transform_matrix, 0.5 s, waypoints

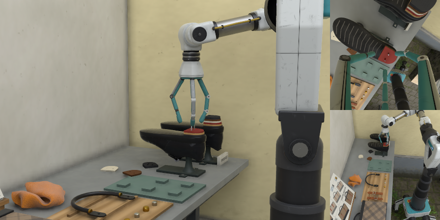R 346 -523 189, -1 1 -100, -97 23 1, 70, tips 0 -41 200, 36 20 200, -35 21 199. Base. Camera 31 1090 477, 24 -96 -15, -97 -24 0
matrix: -0.229 -0.973 -0.008 0.346 -0.973 0.229 0.012 -0.523 -0.010 0.011 -1.000 0.189; gripper: 0.070; thumb: 0.000 -0.041 0.200; index: 0.036 0.020 0.200; middle: -0.035 0.021 0.199
base: 0.000 0.000 0.000

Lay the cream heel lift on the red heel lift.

matrix: -0.335 -0.942 -0.007 0.464 -0.942 0.335 0.004 -0.492 -0.002 0.008 -1.000 0.200; thumb: 0.000 -0.042 0.200; middle: -0.036 0.021 0.200
